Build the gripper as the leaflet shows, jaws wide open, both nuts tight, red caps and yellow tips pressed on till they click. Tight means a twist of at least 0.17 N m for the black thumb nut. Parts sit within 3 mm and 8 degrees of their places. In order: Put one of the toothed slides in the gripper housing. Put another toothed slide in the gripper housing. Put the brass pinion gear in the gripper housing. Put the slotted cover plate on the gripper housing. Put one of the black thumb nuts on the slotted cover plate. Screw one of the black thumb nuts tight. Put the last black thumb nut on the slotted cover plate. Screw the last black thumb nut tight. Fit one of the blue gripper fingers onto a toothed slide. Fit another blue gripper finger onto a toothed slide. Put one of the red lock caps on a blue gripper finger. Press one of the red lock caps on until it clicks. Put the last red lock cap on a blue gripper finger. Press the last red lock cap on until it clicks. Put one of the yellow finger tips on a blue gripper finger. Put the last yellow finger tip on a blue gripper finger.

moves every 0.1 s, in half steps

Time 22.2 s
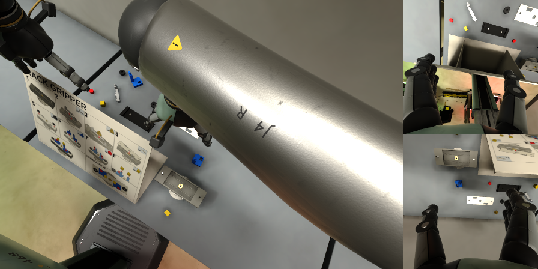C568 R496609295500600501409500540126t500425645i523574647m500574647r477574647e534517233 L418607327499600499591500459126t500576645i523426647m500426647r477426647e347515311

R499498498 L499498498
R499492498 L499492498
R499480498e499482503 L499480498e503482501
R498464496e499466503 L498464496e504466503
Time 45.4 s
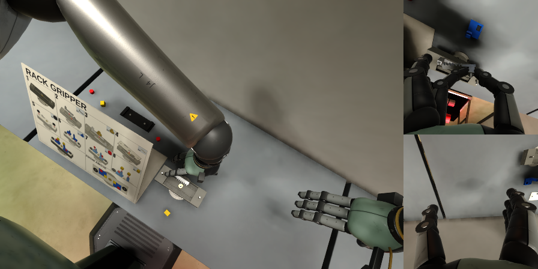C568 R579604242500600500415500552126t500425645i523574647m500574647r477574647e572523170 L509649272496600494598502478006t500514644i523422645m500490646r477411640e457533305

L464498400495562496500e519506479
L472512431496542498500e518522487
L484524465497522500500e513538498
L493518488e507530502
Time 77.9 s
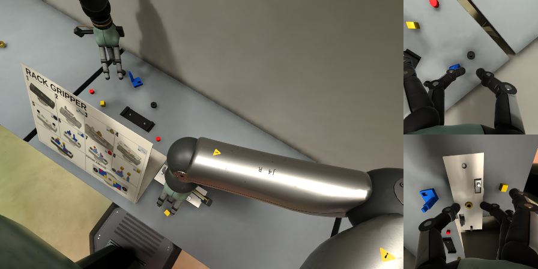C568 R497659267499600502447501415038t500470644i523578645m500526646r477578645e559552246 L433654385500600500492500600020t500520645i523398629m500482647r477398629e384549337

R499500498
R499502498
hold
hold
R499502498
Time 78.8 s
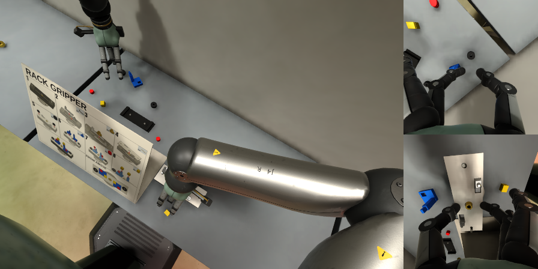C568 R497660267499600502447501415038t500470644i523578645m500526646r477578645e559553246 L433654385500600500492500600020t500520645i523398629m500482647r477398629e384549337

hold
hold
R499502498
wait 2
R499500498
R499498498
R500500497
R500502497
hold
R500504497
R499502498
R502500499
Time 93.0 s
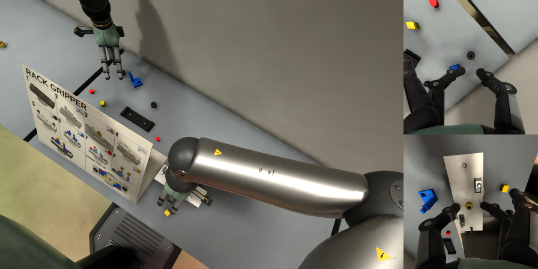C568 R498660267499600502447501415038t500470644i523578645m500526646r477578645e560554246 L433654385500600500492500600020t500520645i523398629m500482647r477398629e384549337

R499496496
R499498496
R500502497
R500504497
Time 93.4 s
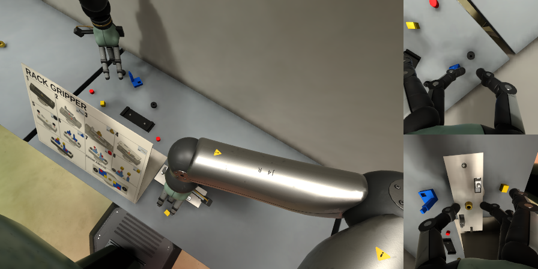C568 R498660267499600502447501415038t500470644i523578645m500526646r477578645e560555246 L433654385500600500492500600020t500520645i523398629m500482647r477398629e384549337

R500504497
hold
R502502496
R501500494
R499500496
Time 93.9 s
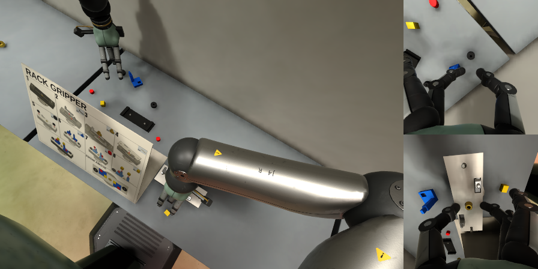C568 R498660267499600502447501415038t500470644i523578645m500526646r477578645e560555246 L433654385500600500492500600020t500520645i523398629m500482647r477398629e384549337

R499498496
hold
R498498497
R498500497
R499502498
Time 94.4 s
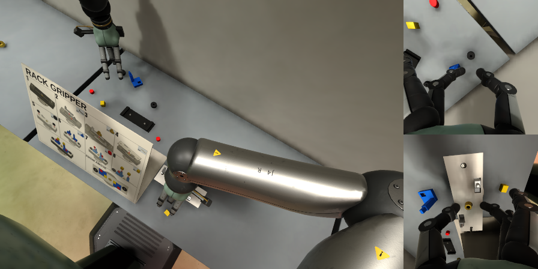C568 R497660267499600502447501415038t500470644i523578645m500526646r477578645e560555246 L433654385500600500492500600020t500520645i523398629m500482647r477398629e384549337

R499504498
R500504497
hold
R499500498
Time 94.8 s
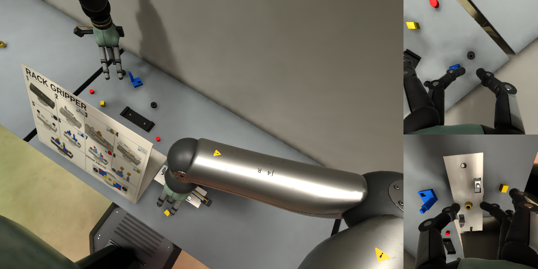C568 R497660267499600502447501415038t500470644i523578645m500526646r477578645e560555246 L433654385500600500492500600020t500520645i523398629m500482647r477398629e384549337

hold
R500500500
R498496501
R497498500
R499498498
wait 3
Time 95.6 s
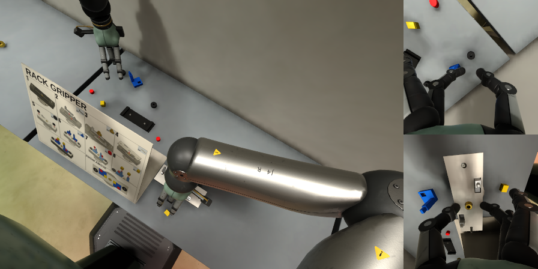C568 R497660267499600502447501415038t500470644i523578645m500526646r477578645e560555246 L433654385500600500492500600020t500520645i523398629m500482647r477398629e384549337

R497498500501498502500
R497500500
R496502501
hold
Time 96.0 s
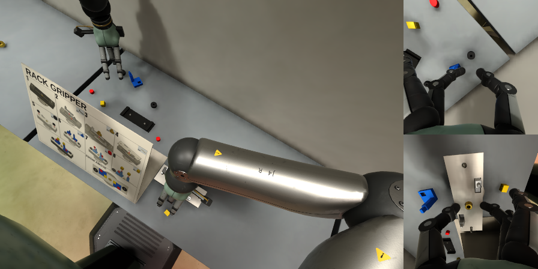C568 R497660267499600502448501415038t500470644i523578645m500526646r477578645e560555246 L433653385500600500492500600020t500520645i523398629m500482647r477398629e384549337

R499498498
R497498500
hold
hold
hold
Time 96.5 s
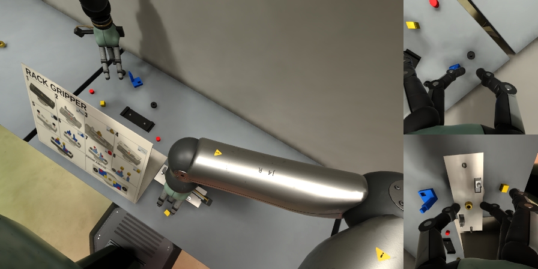C568 R497660267498600502448501415038t500470644i523578645m500526646r477578645e560555246 L433654385500600500492500600020t500520645i523398629m500482647r477398629e384549337

hold
R497490500
R497482500
R497474500
R497470500
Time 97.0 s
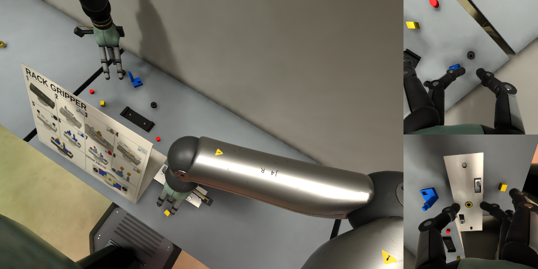C568 R497657267498600502448501415038t500470644i523578645m500526646r477578645e560553245 L433654385500600500492500600020t500520645i523398629m500482647r477398629e384549337

R497474500
R497480500
hold
hold
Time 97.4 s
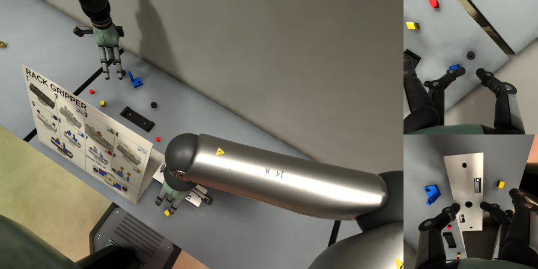C568 R497653267498600502448501415038t500470644i523578645m500526646r477578645e561550245 L433654385500600500491500600020t500520645i523398629m500482647r477398629e384549337

hold
hold
hold
hold
R500500497
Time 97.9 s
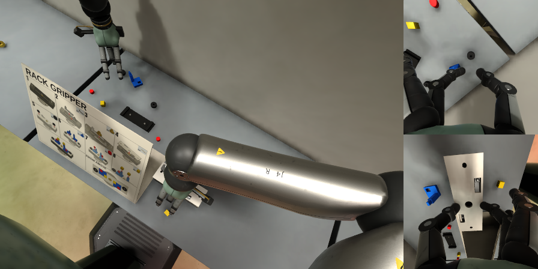C568 R497654267498600502448501415038t500470644i523578645m500526646r477578645e561550245 L433654385500600500492500600020t500520645i523398629m500482647r477398629e384549337

R504504495499500498500
R502508493
R501508494
R500508497
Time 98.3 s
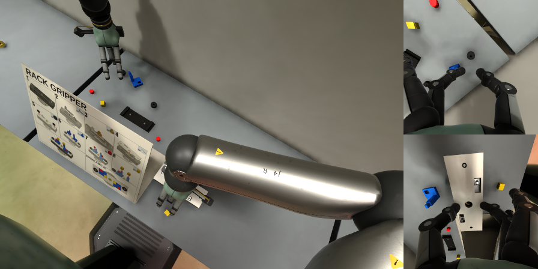C568 R497655267499600501448500415038t500470644i523578645m500526646r477578645e560551245 L433654385500600500492500600020t500520645i523398629m500482647r477398629e384549337

R500508497
R500510497
R500510497
R500508497
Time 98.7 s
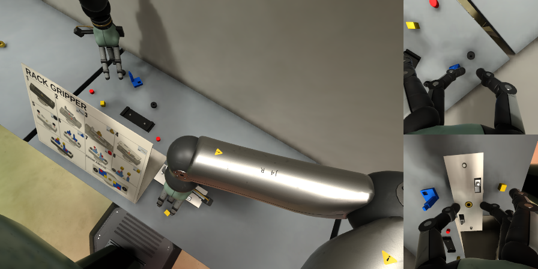C568 R497658267499600501448500415038t500470644i523578645m500526646r477578645e560553246 L433654385500600500492500600020t500520645i523398629m500482647r477398629e384549337

R500508497
R500508497
R500508497
R500506497
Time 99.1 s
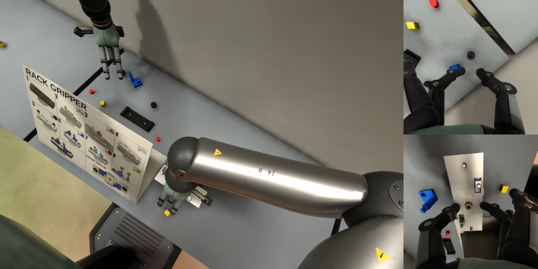C568 R498660267499600501448501415038t500470644i523578645m500526646r477578645e560555246 L433654385500600500492500600020t500520645i523398629m500482647r477398629e384549337

R500504497
R500504497
R500498497
hold
hold
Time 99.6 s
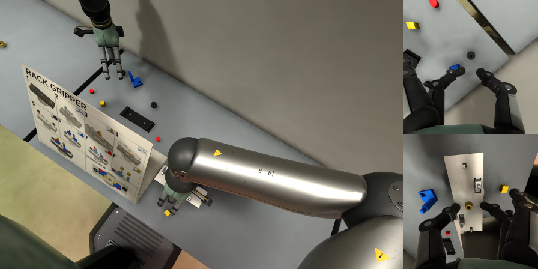C568 R498660267499600501448501415038t500470644i523578645m500526646r477578645e560555246 L433654385500600500492500600020t500520645i523398629m500482647r477398629e384549337

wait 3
Rt500518494m500472489
Rt500513496i500507497m500480493r500507497
R500496497t500503500i500513493m500496499r500513493
Rt500495501i500518489m500507501r500518489
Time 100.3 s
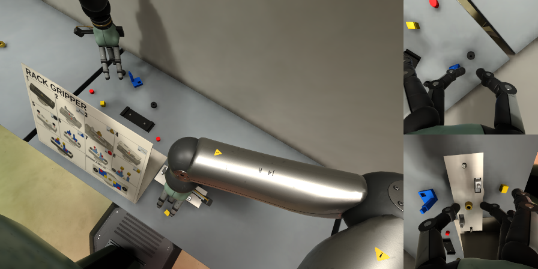C568 R498660267499600501448500415038t500470644i523584642m500526646r477584642e560555246 L433654385500600500492500600020t500520645i523398629m500482647r477398629e384549337

Rt500494501m500509501
Rt500494500i500510493m500510501r500510493
Ri500507495m500505500r500507495
R500496497t500499500i500505496m500501500r500505496 L500502497t500502500m500498500
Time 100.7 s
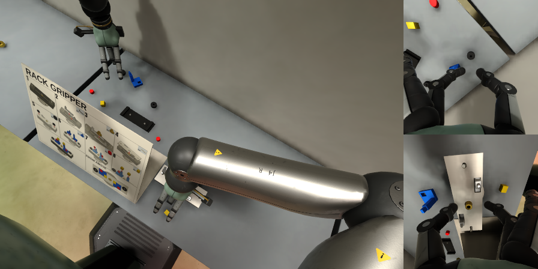C568 R498660267499600501448501415052t500465645i523599632m500534647r477599632e560555246 L433654385500600500492500600020t500520645i523398629m500482647r477398629e384549337

R502472496i500504497r500504497 L499520496t500503500m500497500
R510448493 L498540494
R546444481 L498544494
R584450466499500498500 L501536494
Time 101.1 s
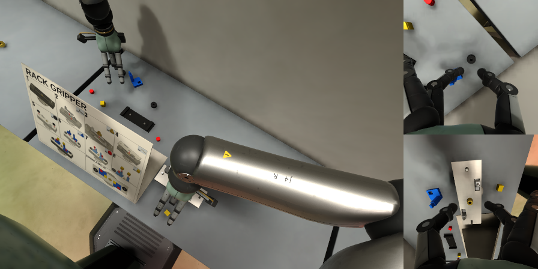C568 R502651265499600501448501415052t500464645i523603629m500534647r477603629e564549240 L432661385500600500491500600025t500522645i523398629m500479647r477398629e386553337

R606466455 L502518493
R613482452e555484373
R615490453e543492369
R613488454e532498368
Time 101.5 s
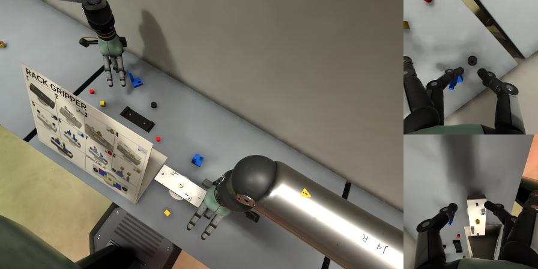C568 R523646257499600501448500415052t500465645i523603629m500534647r477603629e577545212 L433664384500600500492500600025t500522645i523398629m500479647r477398629e386555337

R611488456
R613488454
R613488454499502498500
R613488454
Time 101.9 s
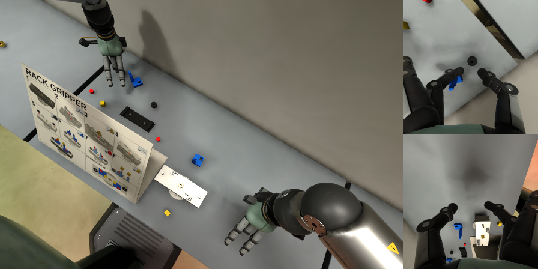C568 R548644248499600501448500415052t500465645i523603629m500534647r477603629e580547184 L433664384500600500491500600025t500522645i523398629m500479647r477398629e386555337

R610490457498500497500
R600490461e492508442
R576490469e492500462
R549492479e496502481
